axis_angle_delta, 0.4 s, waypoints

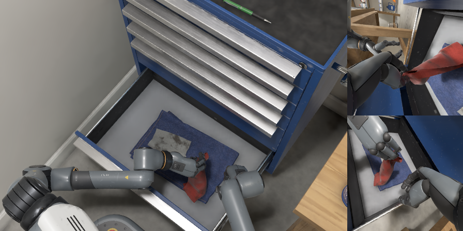R 517 -116 364, -31 -7 -95, 72 64 -28, 20, tips 17 28 124, 25 65 125, 6 65 125, -14 65 121. L 523 30 364, 72 0 -69, -6 100 -7, 0, tips 16 -41 122, 24 -56 125, 6 -54 124, -13 -48 121. Base. Camera 145 -284 1879, 28 30 -91, 63 -77 -6

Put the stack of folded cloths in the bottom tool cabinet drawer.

right gripper: 2.0; thumb: 0.0 0.0 0.0; index: 0.0 0.0 0.0; middle: 0.0 0.0 0.0; ring: 0.0 0.0 0.0
left position: 8.8 3.9 -9.7; rotation: -0.75 0.64 -0.18 26.6; thumb: 0.6 -3.3 -1.8; index: -0.2 2.2 -1.1; middle: 0.0 0.9 -0.4; ring: 0.0 0.0 0.0
